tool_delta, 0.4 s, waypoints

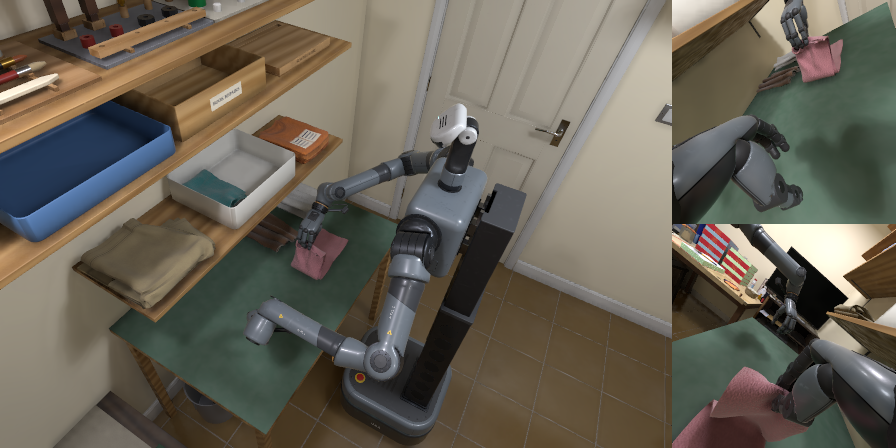R -25 1217 1087, -17 94 -29, -46 -33 -82, 3, tips 16 30 123, 24 49 124, 6 49 126, -13 48 121. L -155 1245 725, 1 100 0, 28 0 -96, 51, tips 17 -13 124, 27 -80 124, 6 -80 124, -16 -80 121. Base. Camera 1365, 5 71 70, 100 -7 0

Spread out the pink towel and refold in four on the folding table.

R500457489489500500497t505535485i498480490m500488493r500500500 L500500500500500500501t500500500i500500500m500500501r500500500
